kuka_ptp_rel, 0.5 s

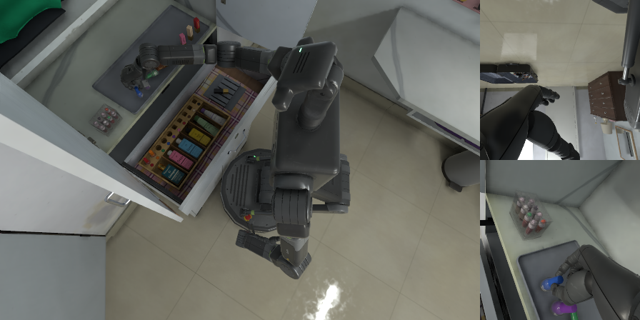R joints 59 29 -41 67 42 -63 11, 670 -253 785, 0 0 -100, 99 16 0, 3, tips 15 33 124, 16 59 125, 7 44 72, -10 40 64, -22 39 58. L joints -16 29 -29 70 38 -115 42, -105 310 556, -92 -21 34, 40 -45 80, 96, tips 15 12 123, 21 -106 124, 4 -106 125, -13 -107 122, -28 -104 102. Torso joints 231. Base. Camera 221 334 1815, -4 -30 -95, -99 -11 7

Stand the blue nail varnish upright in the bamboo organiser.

R: PTP_REL {A1 -4.76, A2 -0.79, A3 -2.32, A4 16.56, A5 -7.44, A6 -7.74, A7 13.89}
R: GRIP(0.0)
R: SET_thumb({thumb_x 0.6, thumb_y 2.6, thumb_z -1.1})
R: SET_index({index_x 0.5, index_y -2.7, index_z -1.1})
R: SET_middle({middle_x 0.0, middle_y 0.2, middle_z -3.8})
R: SET_ring({ring_x 0.1, ring_y 0.0, ring_z -4.0})
R: SET_little({little_x 0.1, little_y 0.3, little_z -2.6})
